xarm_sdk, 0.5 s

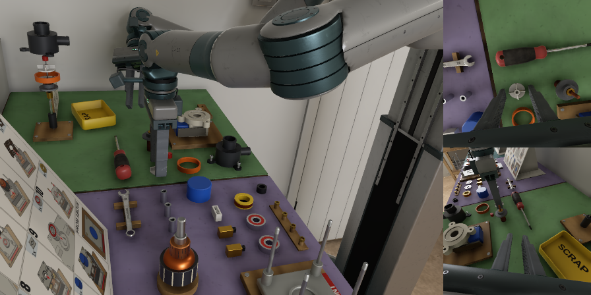R 625 -259 70, 15 76 -63, 91 -35 -21, 22. L 602 -27 20, 0 0 -100, 0 -100 0, 52. Base. Camera 734 712 484, -31 -82 -48, -95 30 10
right.set_servo_cartesian([625.4, -259.0, 69.8, -161.8, -48.3, 55.4])
right.set_gripper_position(143)
left.set_servo_cartesian([601.7, -26.8, 19.6, -179.9, 0.0, 0.3])
left.set_gripper_position(345)
base.move(0.0, 0.0, 0.0)

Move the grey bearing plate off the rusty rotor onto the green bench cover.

right.set_servo_cartesian([619.2, -345.7, 80.6, -167.9, -31.7, 29.0])
left.set_servo_cartesian([603.8, -90.9, 97.5, -179.8, -0.3, 0.2])
left.set_gripper_position(253)
base.move(0.1, -0.1, 0.0)
